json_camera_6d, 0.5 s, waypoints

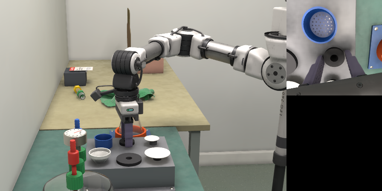R -47 125 1172, 0 96 29, -22 -28 94, 47. Camera 1310, 0 -96 -29
{"arm": {"position": [-0.047, 0.125, 1.172], "rotation": [-0.976, 0.063, -0.207, -0.216, -0.279, 0.936], "gripper": 0.047}}

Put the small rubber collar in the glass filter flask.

{"arm": {"position": [-0.047, 0.104, 1.166], "rotation": [-0.976, 0.062, -0.207, -0.216, -0.279, 0.936], "gripper": 0.037}}
